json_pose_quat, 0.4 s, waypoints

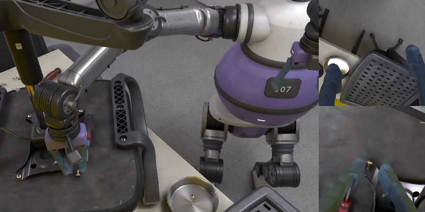R 584 -610 224, 10 3 -99, 25 -97 0, 22. L 373 -52 341, 0 0 -100, 0 100 0, 100. Camera 1040 -377 895, -71 -4 -70, -6 100 1
{"right": {"position": [0.584, -0.610, 0.224], "rotation": [0.008, -0.991, -0.123, -0.050], "gripper": 0.022}, "left": {"position": [0.373, -0.052, 0.341], "rotation": [0.001, -0.001, -1.000, 0.001], "gripper": 0.100}}

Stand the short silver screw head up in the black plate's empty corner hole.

{"right": {"position": [0.586, -0.608, 0.195], "rotation": [0.008, -0.991, -0.124, -0.050]}}
